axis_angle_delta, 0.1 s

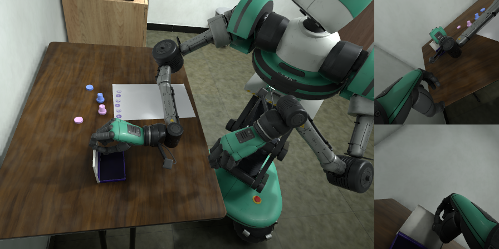R 680 -312 78, 61 -56 -55, 42 -36 83, 0, tips 17 42 105, 18 56 109, 7 44 67, -10 42 60, -21 40 54. L 494 -8 110, 0 0 -100, -75 66 1, 38, tips 15 -20 124, 24 -73 125, 6 -73 125, -10 -40 66, -21 -39 60. Camera 965 86 655, -65 -32 -69, -57 81 16

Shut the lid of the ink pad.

right position: -0.6 0.5 -0.3; rotation: 0.69 0.72 -0.01 1.5; gripper: 0.0; thumb: 0.0 0.0 0.0; index: 0.1 -0.3 -0.2; middle: 0.0 0.0 0.2; ring: 0.0 0.0 0.0; little: 0.0 0.0 0.1
left position: 0.0 0.0 0.0; gripper: 3.8; thumb: 0.0 0.0 0.0; index: 0.0 0.0 0.0; middle: 0.0 0.0 0.0; ring: 0.0 0.0 0.0; little: 0.1 0.0 0.0
